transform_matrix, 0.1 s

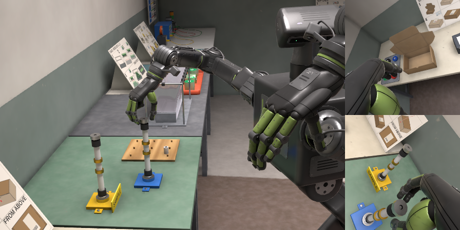R 409 -324 244, -2 0 -100, 98 20 -2, 38, tips 15 20 124, 24 73 125, 7 74 125, -10 41 60, -22 41 54. L 326 461 457, 0 0 -100, -100 0 0, 96, tips 15 12 123, 21 -106 124, 4 -106 125, -13 -107 122, -28 -104 102. Base. Camera 657 1010 757, -24 -91 -35, -96 27 -5
right matrix: -0.197 0.980 -0.020 0.409 0.980 0.197 -0.001 -0.324 0.003 -0.020 -1.000 0.244; gripper: 0.038; thumb: 0.015 0.020 0.124; index: 0.024 0.073 0.125; middle: 0.007 0.074 0.125; ring: -0.010 0.041 0.060; little: -0.022 0.041 0.054
left matrix: 0.000 -1.000 0.000 0.326 -1.000 0.000 -0.001 0.461 0.001 0.000 -1.000 0.457; gripper: 0.096; thumb: 0.015 0.012 0.123; index: 0.021 -0.106 0.124; middle: 0.004 -0.106 0.125; ring: -0.013 -0.107 0.122; little: -0.028 -0.104 0.102
base: 0.000 0.000 0.000

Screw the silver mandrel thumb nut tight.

right matrix: -0.579 0.815 -0.014 0.409 0.815 0.579 0.003 -0.325 0.010 -0.010 -1.000 0.245; gripper: 0.040; thumb: 0.014 0.019 0.124; index: 0.024 0.074 0.125; ring: -0.010 0.041 0.064; little: -0.022 0.041 0.056
left matrix: 0.000 -1.000 -0.001 0.326 -1.000 0.000 -0.001 0.461 0.001 0.001 -1.000 0.457
